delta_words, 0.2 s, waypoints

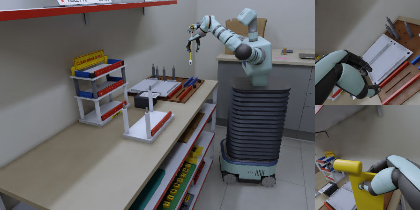R 268 248 2011, -24 43 -87, -97 -9 22, 0, tips 13 34 104, 18 44 105, 4 44 105. L 221 313 1565, 0 100 1, 91 1 -42, 31, tips 13 -18 104, 18 -61 105, 3 -62 106. Base. Camera 1507, -2 40 91, 100 5 0

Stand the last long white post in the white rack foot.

R up 1 near 1 tipaway 0t508542468i497465471m500484491 L near 1 open 1t500499500i500500500m500500500 B503563467
